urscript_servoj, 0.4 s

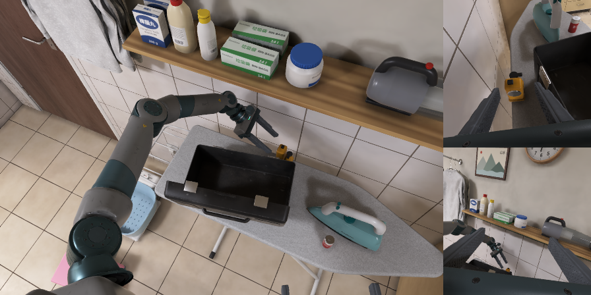R joints 68 35 -21 135 -96 62 21, 479 -30 1602, 33 94 -7, 95 -32 5, 128. L joints 62 65 -95 54 -23 45 -94, 671 587 1002, 54 -49 -69, -68 -74 0, 70. Torso joints 938. Camera 331 -66 2216, 10 50 -86, 94 -32 -7
servoj([1.1953, 0.6108, -0.3669, 2.3566, -1.6713, 1.0795, 0.3648]) # right
rq_move(0) # right
servoj([1.0796, 1.1366, -1.6503, 0.9401, -0.3981, 0.7866, -1.6447]) # left
rq_move(116) # left
set_torso([0.938])

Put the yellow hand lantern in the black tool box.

servoj([1.1942, 0.6103, -0.3673, 2.3542, -1.6703, 1.0789, 0.3622]) # right
servoj([1.0512, 1.0652, -1.6452, 0.8705, -0.3918, 0.7613, -1.6449]) # left
